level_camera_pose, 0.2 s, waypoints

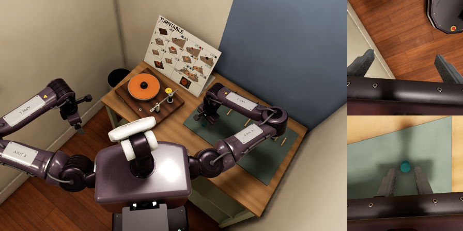R 245 1241 625, 0 100 0, -67 0 74, 33. L -380 1105 539, 0 100 0, 43 0 -90, 110. Base. Camera 1293, 5 88 47, 100 -6 0
R561810406500600500433500574033 L405776385500600500543500410110 B500500500

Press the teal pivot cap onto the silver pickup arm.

R561816406
